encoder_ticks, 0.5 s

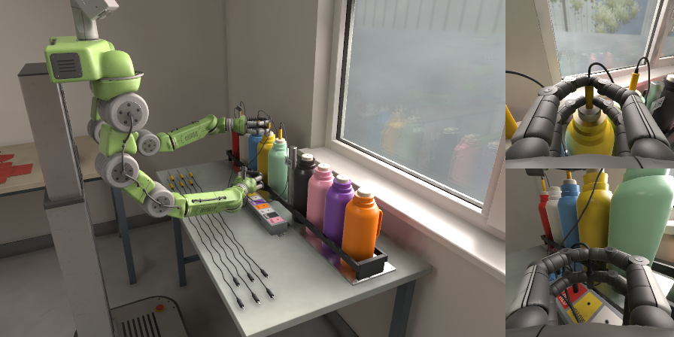R joints -12 -14 39 53 116 -40 -9, 601 54 128, 70 71 -2, 71 -70 -2, 0, tips 19 -7 130, 18 4 130, -18 10 128, -18 -10 129. L joints 10 -15 65 50 88 -45 27, 713 152 313, 89 -46 0, -46 -89 -3, 0, tips 18 6 146, 18 -9 146, -18 -12 146, -18 12 146. Torso joints 690. Base. Camera -20 -1279 791, 39 83 -39, 91 -42 -1
1912,1884,2490,2654,3371,1587,1951,0,19,-7,130,18,4,130,-18,10,128,-18,-10,129,2159,1877,2792,2619,3052,1540,2350,0,18,6,146,18,-9,146,-18,-12,146,-18,12,146,690,0,0,2048

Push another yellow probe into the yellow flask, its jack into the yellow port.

1906,1916,2436,2640,3424,1580,1892,0,19,15,113,18,-26,102,-18,-20,104,-18,20,104,2158,1880,2792,2615,3050,1540,2353,0,19,-1,142,18,2,141,-18,1,141,-18,0,141,690,0,0,2048
